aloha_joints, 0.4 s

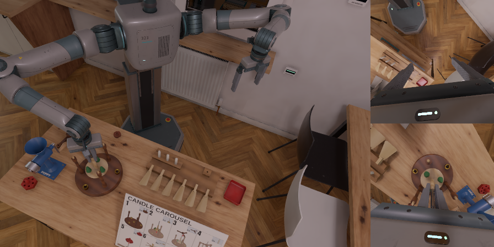R joints 109 74 -124 117 -92 74 52, 477 -453 177, -1 -1 -100, -17 -99 1, 15. L joints 116 58 -96 117 109 -98 59, 500 317 405, 0 0 -100, 0 100 0, 128. Torso joints 786. Base. Camera 1081 -379 1185, -50 33 -80, 44 89 10
[2.018, 1.018, -1.673, 2.038, 1.907, -1.712, 1.033, 1.00, 1.908, 1.287, -2.162, 2.043, -1.610, 1.299, 0.902, 0.12, 0.786, 0.000, 0.000, 0.000]

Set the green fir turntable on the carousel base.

[2.018, 1.018, -1.673, 2.038, 1.907, -1.712, 1.033, 1.00, 1.885, 1.283, -2.167, 2.037, -1.626, 1.276, 0.904, 0.08, 0.786, 0.000, 0.000, 0.000]
